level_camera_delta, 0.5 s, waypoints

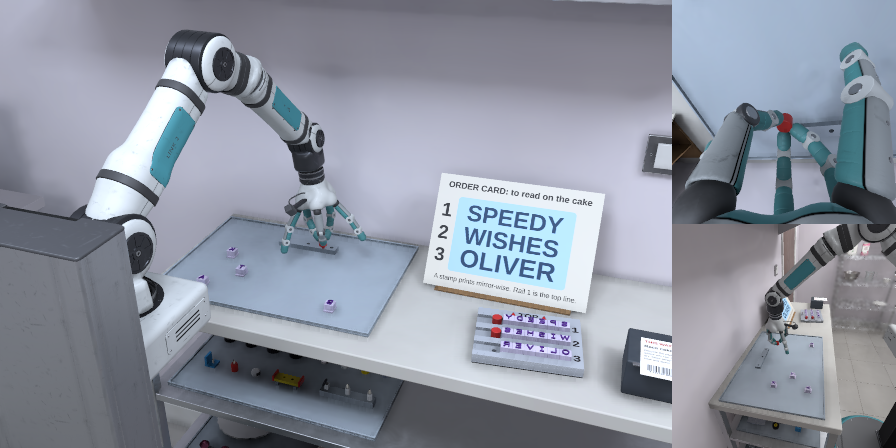R -47 783 1487, 13 99 -3, -5 4 100, 14, tips 0 -15 145, 93 -30 144, 9 13 145, -9 12 145, -93 -30 143. Base. Camera 860, -1 45 89, 100 2 0

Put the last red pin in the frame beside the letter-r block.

R605500385500500500486t500515491i498501501m492489493r509488492l504501501 B500500500
